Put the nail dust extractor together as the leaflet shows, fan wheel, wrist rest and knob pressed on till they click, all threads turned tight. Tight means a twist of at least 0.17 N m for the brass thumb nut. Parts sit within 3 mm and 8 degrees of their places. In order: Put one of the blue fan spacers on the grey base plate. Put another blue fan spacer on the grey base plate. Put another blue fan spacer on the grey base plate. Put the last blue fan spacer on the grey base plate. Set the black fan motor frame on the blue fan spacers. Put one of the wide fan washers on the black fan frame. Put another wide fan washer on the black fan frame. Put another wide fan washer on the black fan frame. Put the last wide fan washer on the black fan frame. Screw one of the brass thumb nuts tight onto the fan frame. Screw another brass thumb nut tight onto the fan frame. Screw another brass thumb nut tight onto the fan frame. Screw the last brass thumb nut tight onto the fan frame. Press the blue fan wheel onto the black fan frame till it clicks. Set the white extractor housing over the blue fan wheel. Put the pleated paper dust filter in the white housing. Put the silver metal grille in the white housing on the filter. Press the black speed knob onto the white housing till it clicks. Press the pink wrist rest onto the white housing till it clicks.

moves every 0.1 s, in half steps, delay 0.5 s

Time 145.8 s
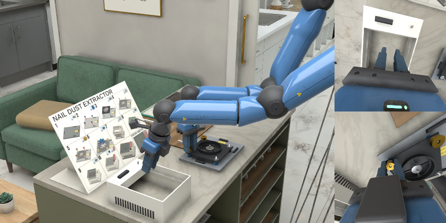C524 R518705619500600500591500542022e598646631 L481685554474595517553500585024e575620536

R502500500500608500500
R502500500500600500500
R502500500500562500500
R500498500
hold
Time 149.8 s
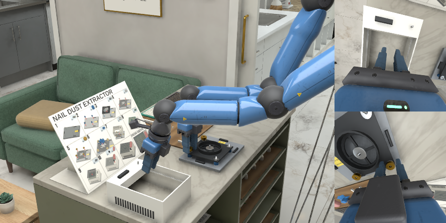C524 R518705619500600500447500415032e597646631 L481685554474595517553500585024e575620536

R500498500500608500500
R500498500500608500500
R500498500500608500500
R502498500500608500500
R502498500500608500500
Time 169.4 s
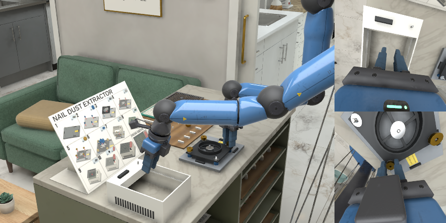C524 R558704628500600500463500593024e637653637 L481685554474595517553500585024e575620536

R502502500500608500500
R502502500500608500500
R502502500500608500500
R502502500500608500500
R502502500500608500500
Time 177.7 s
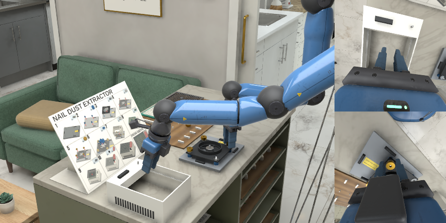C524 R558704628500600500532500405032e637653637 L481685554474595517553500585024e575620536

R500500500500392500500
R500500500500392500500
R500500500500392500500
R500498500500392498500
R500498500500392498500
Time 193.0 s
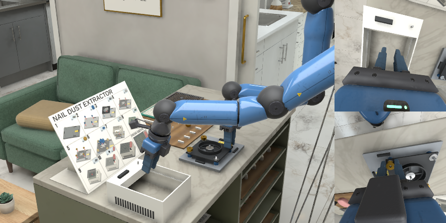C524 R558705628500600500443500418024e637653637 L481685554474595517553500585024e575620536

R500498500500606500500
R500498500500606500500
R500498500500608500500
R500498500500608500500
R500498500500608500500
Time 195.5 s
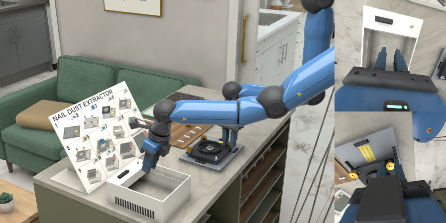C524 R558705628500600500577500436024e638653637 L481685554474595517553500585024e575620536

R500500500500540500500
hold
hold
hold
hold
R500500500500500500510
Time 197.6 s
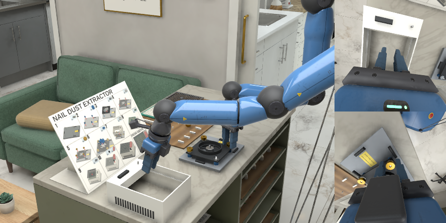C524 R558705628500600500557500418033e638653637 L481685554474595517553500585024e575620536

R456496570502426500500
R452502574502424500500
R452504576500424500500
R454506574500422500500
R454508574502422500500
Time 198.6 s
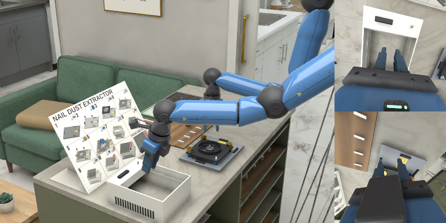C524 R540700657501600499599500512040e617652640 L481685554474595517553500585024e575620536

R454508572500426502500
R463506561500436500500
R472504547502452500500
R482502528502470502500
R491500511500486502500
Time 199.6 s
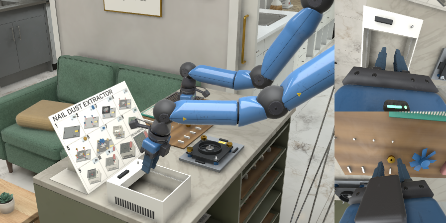C524 R519704690500600500531500595040e592642655 L481685554474595517553500585024e575620536

hold
R502516502500502500500
R504532504
R504534502
R500528500
R500516500
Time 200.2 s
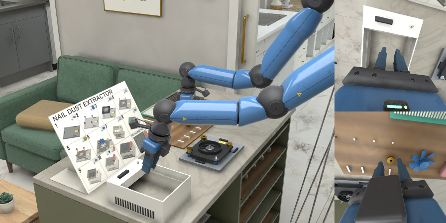C524 R519704690500600500530500595040e591642655 L481685554474595517553500585024e575620536

hold
hold
R500498500500502502473
hold
R502500500500500500500
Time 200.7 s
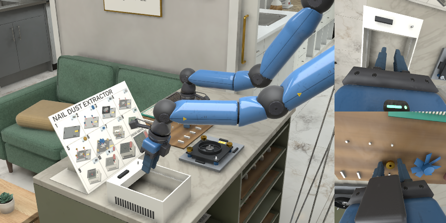C524 R520712690500600500531500595040e591641656 L481685554474595517553500585024e575620536

hold
hold
hold
hold
hold
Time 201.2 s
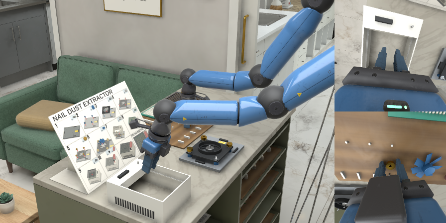C524 R520712690500600500531500595024e591641656 L481685554474595517553500585024e575620536

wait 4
R502490500
R502478496500494500500
R504468480500466500500
R510466459500436500500
R517472440500422500500
R520482430500416500500
R520486426500414500500
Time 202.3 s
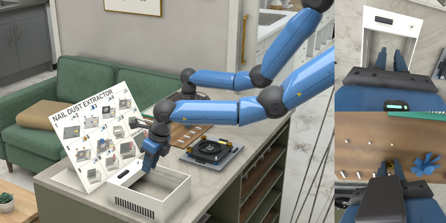C524 R520710690500600500529500596023e592642655 L481685554474595517553500585024e575620536

R520486426500414498500
R520486426500414498500
R518486428498416500500
R520486428498416500500
R520486426500414500500
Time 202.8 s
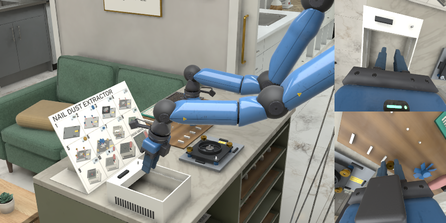C524 R524703674499600500458500591023e600647647 L481685554474595517553500585024e575620536

R520488426500414500500
R520490426500414500500
R520492426498416500500
R520492426498416498500
R520492428500414498500
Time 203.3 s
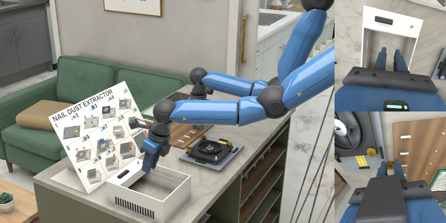C524 R530699653500600500405500530023e608650640 L481685554474595517553500585024e575620536

R520492428500414500500
R520492426498414500500
R520492426498416500500
R520490426498416500500
R520492428500416500500
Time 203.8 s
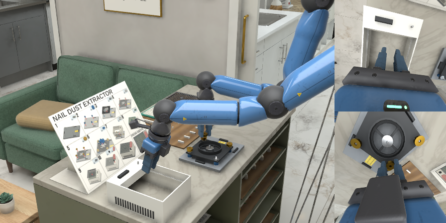C524 R535697632500600501414501449023e614651636 L481685554474595517553500585024e575620536

R517494436500426500500
R514494449498440498500
R507494467498462498500
R503498484500482500500
R501498494
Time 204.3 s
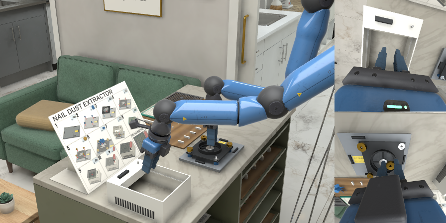C524 R541695611500600501479501402023e616652632 L481685554474595517553500585024e575620536

hold
R500500502498500500500
hold
R502500500500500500500
hold
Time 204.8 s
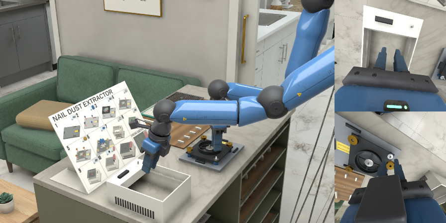C524 R543694603500600500512500401023e616652631 L481685554474595517553500585024e575620536

R500498500
hold
hold
hold
R502516500
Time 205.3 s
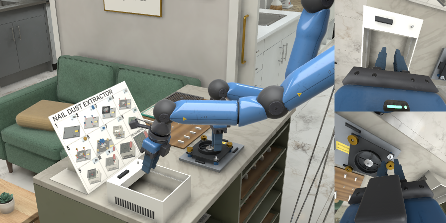C524 R543694603500600500512500401023e616652631 L481685554474595517553500585024e575620536

R502532500
R502534500
R500530500
R500526502
R502520502
R502510500
hold
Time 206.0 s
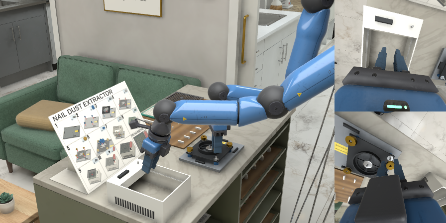C524 R543698603500600500512500401023e617652631 L481685554474595517553500585024e575620536

hold
R500502500500546500500
R500502500500592500500
R500502500500606500500
R500502500500608500500
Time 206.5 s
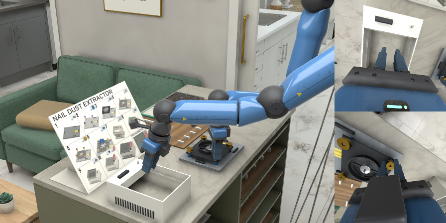C524 R543703603500600500512500401022e618652631 L481685554474595517553500585024e575620536

R500502500500610500500
R500502500500610500500
R500502500500610500500
R500502500500608500500
R500502500500608500500
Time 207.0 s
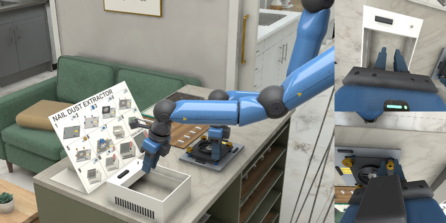C524 R543704603500600500449500414022e618652631 L481685554474595517553500585024e575620536

R500502500500610500500
R500502500500610500500
R500502500500608500500
R500502500500608500500
R500502500500610500500
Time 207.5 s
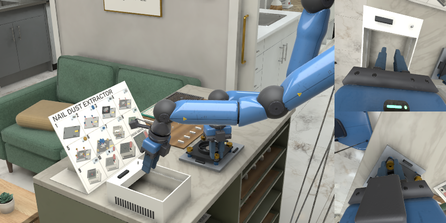C524 R543704603500600500400500501022e618652631 L481685554474595517553500585024e575620536

R500502500500610500500
R500502500500608500500
R500502500500608500500
R500502500500608500500
R502502500500608500500
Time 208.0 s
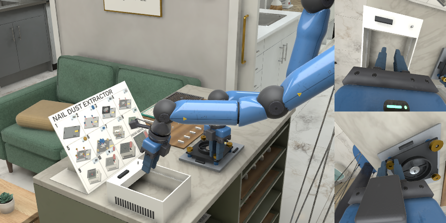C524 R543704603500600500450500587022e617652631 L481685554474595517553500585024e575620536

R502502500500608500500
R502502500500610500500
R502502500500610500500
R502502500500610500500
R502502500500610500500
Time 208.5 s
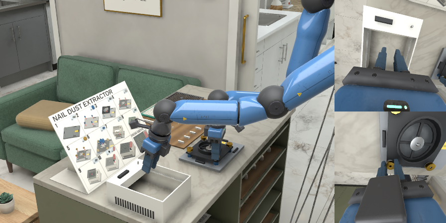C524 R543704604500600500550500587022e617652631 L481685554474595517553500585024e575620536

R502502500500608500500
R502502500500608500510
R502502500500608500500
R502502500500602500500
R500502500500564500500
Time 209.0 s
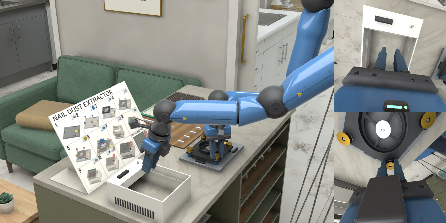C524 R543704604500600500600500501022e617652631 L481685554474595517553500585024e575620536

R500502500500522500500
hold
hold
hold
hold
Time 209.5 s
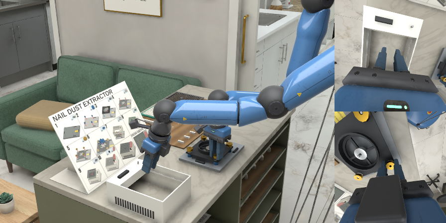C524 R543704604500600500557500418029e618652631 L481685554474595517553500585024e575620536

R502500500500454500500
R500500500500408500500
R500500500500394500500
R500498500500392500500
R500498500500392500500
R500500500500392500500
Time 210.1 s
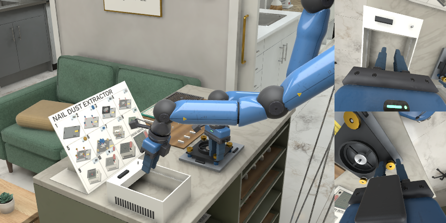C524 R543704604500600500566500425032e618652631 L481685554474595517553500585024e575620536

R500500500500392500500
R500500500500392500500
R500500500500392500500
R500500500500392500500
R500500500500392500500
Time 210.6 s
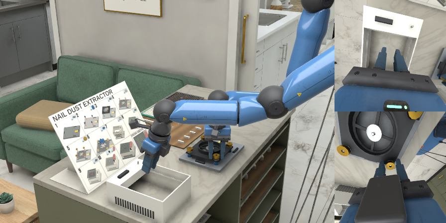C524 R543704604500600500598500518032e618652631 L481685554474595517553500585024e575620536

R502498500500392500500
R502498500500392500500
R500500498500394500500
R500500500500394500500
R500500500500392500500
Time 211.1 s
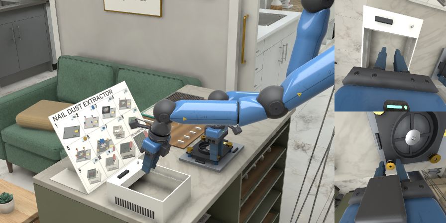C524 R543704604500600500533500594032e618652631 L481685554474595517553500585024e575620536

R500500500500392500500
R500498500500392500500
R502498500500392500500
R502500500500392500500
R500500500500392500500
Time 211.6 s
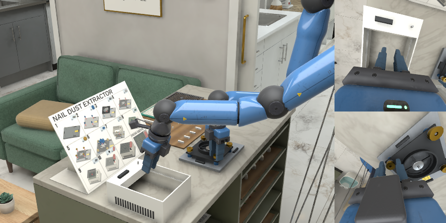C524 R543704603500600500436500577032e618652631 L481685554474595517553500585024e575620536

R500500500500392500500
R500500500500392500500
R500500500500394502500
R500498500500394502500
R502498500500392500480
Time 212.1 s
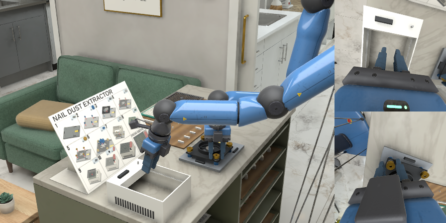C524 R543704603500600500401500483032e617652631 L481685554474595517553500585024e575620536

R502500500500392500500
R500500500500408500500
R500500500500484500500
R500500500500566500500
R502500500500602500500
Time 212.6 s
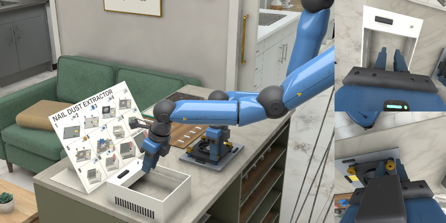C524 R543704603500600500465500406032e618652631 L481685554474595517553500585024e575620536

R500500500500608500500
R500500500500608500500
R500500500500608500500
R500500500500608500500
R500500500500608500500
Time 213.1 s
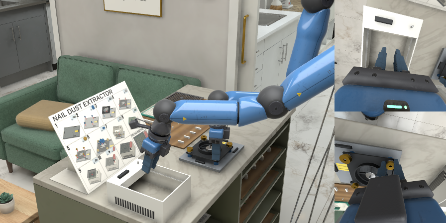C524 R543704603500600500458500409022e618652631 L481685554474595517553500585024e575620536

R500500500500608500500
R500500500500608500500
R500500500500608500500
R500500500500608500500
R500500500500608500500
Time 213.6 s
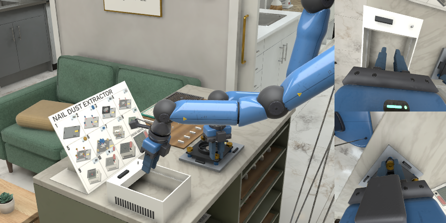C524 R543704603500600500400500491022e617652631 L481685554474595517553500585024e575620536

R500500500500608500500
R500500500500608500500
R500500500500608500500
R500500500500608500500
R500500500500606500500
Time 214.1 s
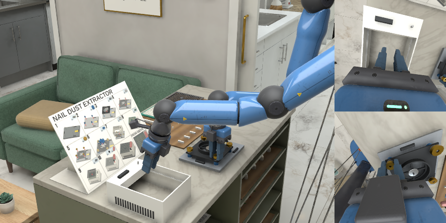C524 R543704603500600500442500581022e618652631 L481685554474595517553500585024e575620536

R500500500500608500500
R500500500500608500500
R500500500500608500500
R500500500500608500500
R500500500500608500500
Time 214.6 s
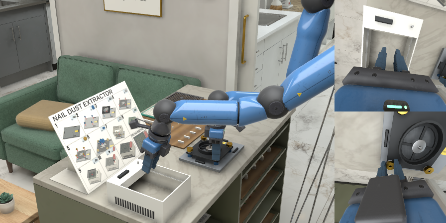C524 R543704603500600500540500591022e618652631 L481685554474595517553500585024e575620536

R500500500500608500500
R500500500500608500500
R500500500500608500510
R500500500500608500500
R500500500500600500500
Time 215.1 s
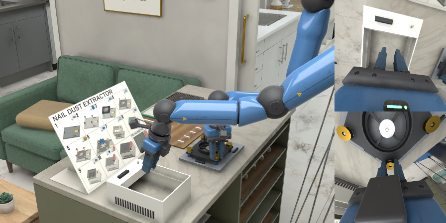C524 R543704603500600500599500511022e618652631 L481685554474595517553500585024e575620536

R500498500500562500500
R502498500
hold
hold
R500500500
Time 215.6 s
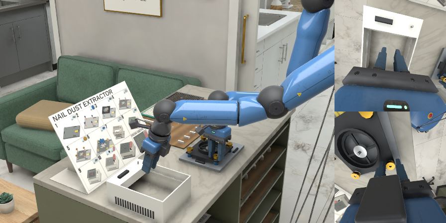C524 R543704603500600500561500421032e617652631 L481685554474595517553500585024e575620536

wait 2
R500500500500454500500
R500500500500408500500
R500498500500394500500
R500498500500392500500
R500500500500392500500
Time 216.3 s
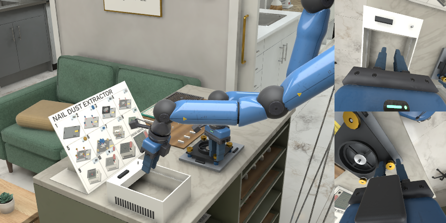C524 R543704603500600500554500416032e618652631 L481685554474595517553500585024e575620536

R502500500500392500500
R502500500500392500500
R500500500500392500500
R500500500500392500500
R500498500500394500500
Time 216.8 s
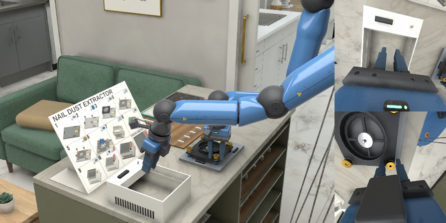C524 R543704603500600500599500487032e617652631 L481685554474595517553500585024e575620536

R500498500500394500500
R500500500500392500500
R500500500500392500500
R502500500500392500500
R502498500500392500500
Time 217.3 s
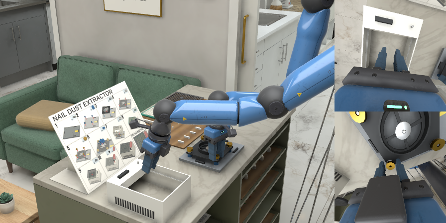C524 R543704603500600500561500579032e618652631 L481685554474595517553500585024e575620536

R500498500500394500500
R500500500500392500500
R500500500502392500500
R500500500502392500500
R500500500500392500500
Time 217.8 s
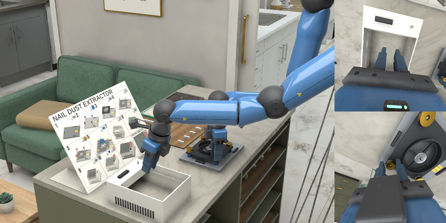C524 R543704603500600500462500593032e618652631 L481685554474595517553500585024e575620536

R502500500500392500500
R502498500500392500500
R500498500500394500500
R500500502500394500500
R500500502500392500500
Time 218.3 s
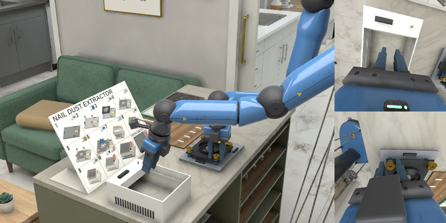C524 R543704603500600500401500514032e617652631 L481685554474595517553500585024e575620536

R500500500500392500480
R500498500500392500500
R500498500500408500500
R500500500500486500500
R500500500500566500500
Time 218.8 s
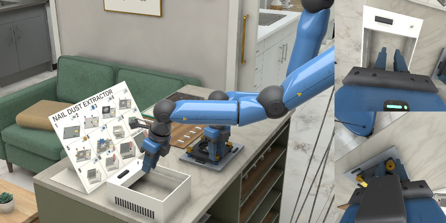C524 R543704604500600500438500422032e618652631 L481685554474595517553500585024e575620536

R502500500500600500500
R502500500500608500500
R500500500500608500500
R500500500500608500500
R500500500500608500500
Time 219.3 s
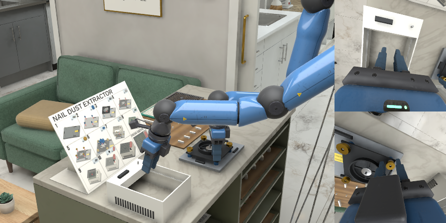C524 R543704603500600500487500401032e617652631 L481685554474595517553500585024e575620536

R500500500500608500500
R500500500500608500500
R500498500500608500500
R500498500500608500500
R500500500500608500500
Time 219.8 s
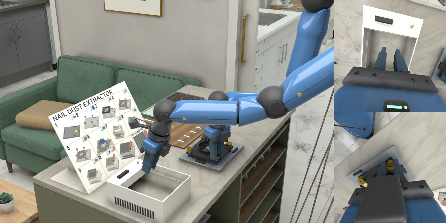C524 R543704603500600500408500460022e617652631 L481685554474595517553500585024e575620536

R502500500500608500500
R502500500500608500500
R502500500500608500500
R502498500500608500500
R502498500500606500500
